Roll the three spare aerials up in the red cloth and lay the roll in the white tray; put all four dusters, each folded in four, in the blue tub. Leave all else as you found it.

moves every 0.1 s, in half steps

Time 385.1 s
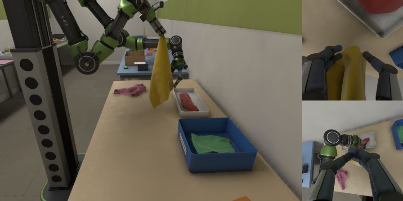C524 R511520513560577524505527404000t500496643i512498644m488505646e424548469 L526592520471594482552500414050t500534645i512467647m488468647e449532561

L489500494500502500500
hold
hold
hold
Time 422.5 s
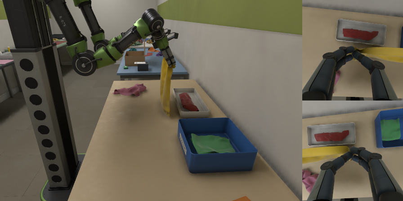C524 R521557492543590502504500400000t500493645i512502645m488503646e423548465 L519557551543590501504500400000t500507645i512496646m488495646e419548571

R440546497499500512500 L440544497500500510500
R432544497499500514500 L432544497500500513500
R430542497499500514500 L430542497500500513500
R430544497499500514500 L430544497499500514500
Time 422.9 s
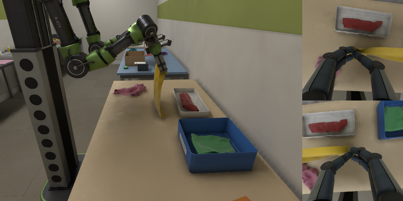C524 R510565491536593501504500400000t500493645i512502645m488503646e415551465 L508564551537593502504500400000t500507645i512496646m488495646e411551572

R432546497500500513500 L431546498499500514500
R435550496499500512500 L434550498500500513500
R438554496499500512500 L437554497499500512500
R440556497499500512500 L440556497499500512500
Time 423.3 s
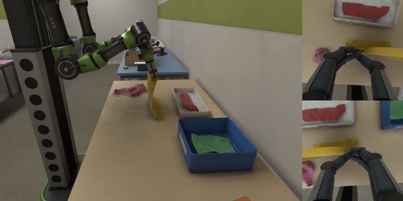C524 R500573491530595501504500400000t500493645i512502645m488503646e406552464 L497573550530595501504500400000t500507645i512496646m488495646e401552572

R441556498499500512500 L442556497499500512500
R441556498499500512500 L442556497499500512500
R441558498500500510500 L441558498500500510500
R442558497500500510500 L440558497500500510500
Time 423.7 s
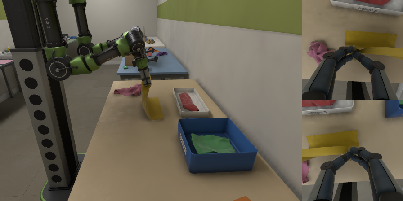C524 R491583491524597501504500400000t500493645i512502645m488503646e397553463 L488582550524597501504500400000t500507645i512496646m488495646e392553573

R440558497502500511500 L440558497500500510500
R440556497500500510500 L440556497499500512500
R437552497500500510500 L437552497500500510500
R438544499498500509500 L440544497500500510500
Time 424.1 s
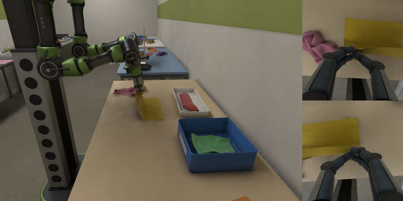C524 R481592490518598501504500400000t500493645i512502645m488503646e388552462 L478592549518598501504500400000t500507645i512496646m488495646e384552573

R441534498500500507500 L441534498
R447524497501500506500 L447524497499500504500
R454518498501500506500 L454518498499500504500
R464514498 L464514498
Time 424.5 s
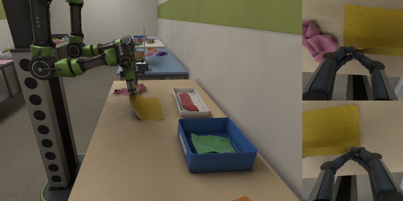C524 R472596490515599501504500400000t500493645i512502645m488503646e380551460 L470596549515599500504500400000t500507645i512496646m488495646e376551574

R474510498 L473510500
R484506498 L483506500
hold
hold
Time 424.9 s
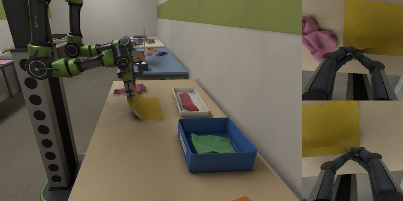C524 R470597489514599501504500400000t500493645i512502645m488503646e378551460 L467597549514599500504500400000t500507645i512496646m488495646e373551575

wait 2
R503502502500500497500 L503502500501500498500
R509504502499500494500 L509504502501500496500
R516506502499500492500 L514506501500500493500
R522508501500500490500 L520510503501500488500
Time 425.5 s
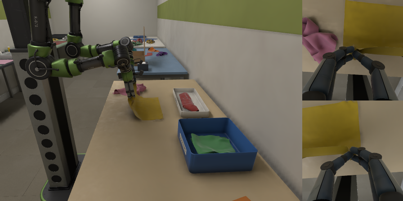C524 R471598490516599500504500400000t500493645i512502645m488503646e378551460 L468598549516599501504500400000t500507645i512496646m488495646e373551575

R530514503501500486500 L526514502501500486500
R536518502500500483500 L533518502502500481500
R545524504500500480500 L542524504500500480500
R550530503500500480500 L549530505500500480500
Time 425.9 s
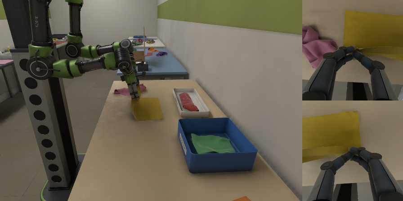C524 R477601490525597501504500400000t500493645i512502645m488503646e379551460 L474601549525597501504500400000t500507645i512496646m488495646e374551574

R555534504502500481500 L552534504500500480500
R555536504502500481500 L555536504500500483500
R555536504502500481500 L555536504500500483500
R555538504500500483500 L556536505500500483500
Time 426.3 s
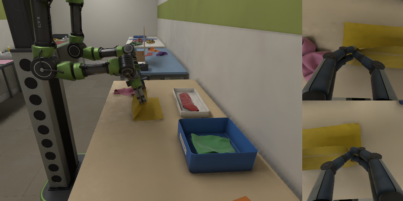C524 R487607491535594501504500400000t500493645i512502645m488503646e383552461 L483607550535594501504500400000t500507645i512496646m488495646e377552574

R555536504500500483500 L555538504500500483500
R555536504501500486500 L555538504502500484500
R555536504501500488500 L555538504502500487500
R555536504500500490500 L554536505500500490500
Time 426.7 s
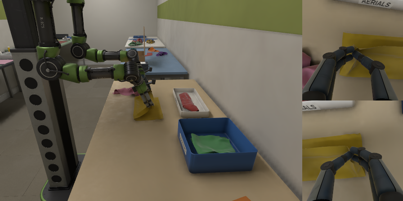C524 R496613492542591502504500400000t500493645i512502645m488503646e388552462 L493613551542591502504500400000t500507645i512496646m488495646e383552573

R555538504502500491500 L554536505499500492500
R552538504500500493500 L552536504
R540536503500500500500 L539536504500500500500
R525532504500500507500 L526532502500500507500
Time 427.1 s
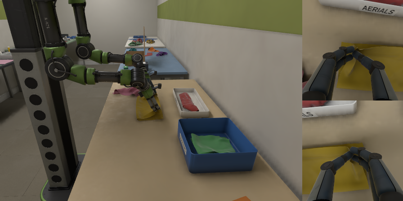C524 R505619492545589502504500400000t500493645i512502645m488503646e397553463 L502619552545589501504500400000t500507645i512496646m488495646e391553573

R512526501499500512500 L512526501500500510500
R504520501499500512500 L503520500500500513500
R500514500500500510500 L500514500500500510500
R498510499500500507500 L498510499500500507500
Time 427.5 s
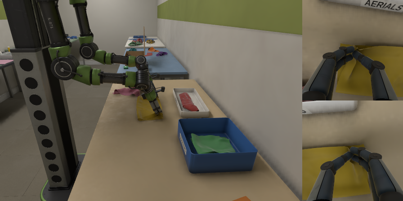C524 R507624492540592501504500400000t500493645i512502645m488503646e402552463 L503623552540592502504500400000t500507645i512496646m488495646e396553573

hold
R497502500500500503500 L498502499500500503500
hold
hold
